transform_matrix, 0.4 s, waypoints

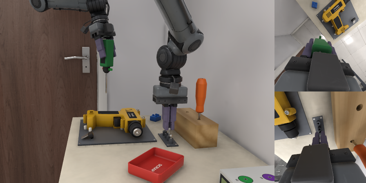R 362 -148 44, 0 0 -100, 100 0 0, 8. L 197 172 240, 20 -26 -95, -76 -65 1, 46. Base. Camera 126 -878 297, 18 96 -19, 98 -18 2
right matrix: 0.003 1.000 0.003 0.362 1.000 -0.003 -0.003 -0.148 -0.003 0.003 -1.000 0.044; gripper: 0.008
left matrix: 0.614 -0.763 0.202 0.197 -0.719 -0.646 -0.256 0.172 0.326 0.012 -0.945 0.240; gripper: 0.046
base: 0.000 0.000 0.000

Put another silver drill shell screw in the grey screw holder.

right matrix: 0.002 1.000 0.003 0.362 1.000 -0.002 -0.003 -0.147 -0.003 0.003 -1.000 0.041; gripper: 0.000
left matrix: 0.612 -0.764 0.204 0.196 -0.719 -0.645 -0.258 0.172 0.328 0.011 -0.945 0.241; gripper: 0.037
